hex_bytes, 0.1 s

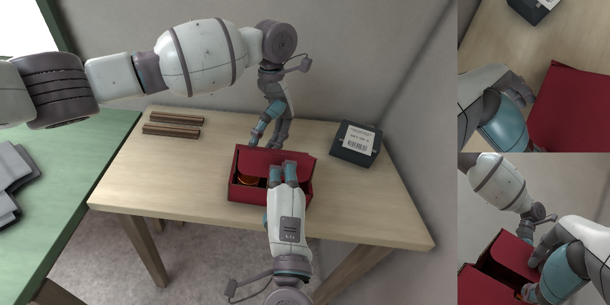R 118 413 326, 11 43 90, 5 -90 43, 30, tips 22 32 153, 29 82 154, 5 83 154. L 112 427 470, -36 76 -55, -61 -63 -48, 87, tips 21 -4 153, 30 -111 155, 6 -112 154. Base. Camera 522, 2 70 71, 100 -3 0

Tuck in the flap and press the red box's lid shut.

80B7BD80D81F7FB7F6BDF80080080080080080080080080080780381486182B7FF468800800800800800800800800800800800800
